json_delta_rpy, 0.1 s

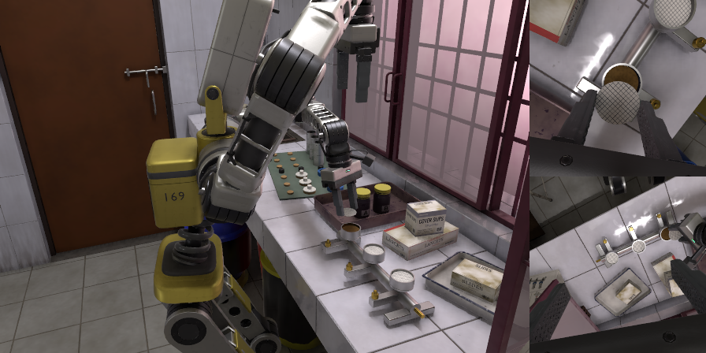R 303 -158 1324, 0 0 -100, 0 100 0, 110. L 368 35 957, 13 -20 -97, -83 -55 0, 45. Base. Camera 40 -963 1506, 10 91 -40, 99 -12 -4

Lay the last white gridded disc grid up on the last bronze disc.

{"left": {"position": {"x": 0.5, "y": -3.1, "z": -3.4}, "grip": 0.37}}
